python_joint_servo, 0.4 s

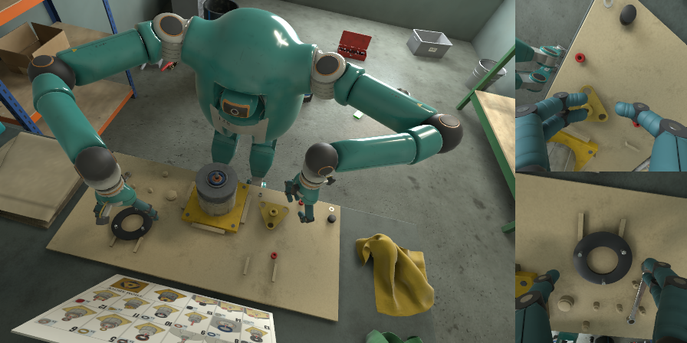R joints 91 62 -68 97 -92 87 -46, 522 -202 69, 0 0 -100, 20 -98 0, 122, tips 0 -70 146, 12 69 147, -12 69 147. L joints 86 84 -65 131 -88 83 100, 377 246 92, 0 0 -100, 85 53 0, 34, tips 0 26 130, 12 -25 130, -12 -25 130. Torso joints 430. Base. Camera 774 139 766, -59 -4 -81, -23 97 12
right.servo_j([1.595, 1.078, -1.194, 1.688, -1.608, 1.512, -0.810])
right.gripper.move(0.122)
right.move_thumb(0.000, -0.070, 0.146)
right.move_index(0.012, 0.069, 0.147)
right.move_middle(-0.012, 0.069, 0.147)
left.servo_j([1.504, 1.465, -1.142, 2.290, -1.543, 1.454, 1.743])
left.gripper.move(0.034)
left.move_thumb(0.000, 0.026, 0.130)
left.move_index(0.012, -0.025, 0.130)
left.move_middle(-0.012, -0.025, 0.130)
torso.move(0.430)
base.move(0.000, 0.000, 0.000)

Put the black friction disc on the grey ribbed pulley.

right.servo_j([1.586, 1.079, -1.197, 1.679, -1.614, 1.503, -0.813])
right.gripper.move(0.121)
right.move_index(0.012, 0.069, 0.146)
right.move_middle(-0.012, 0.069, 0.146)
left.move_index(0.012, -0.024, 0.130)
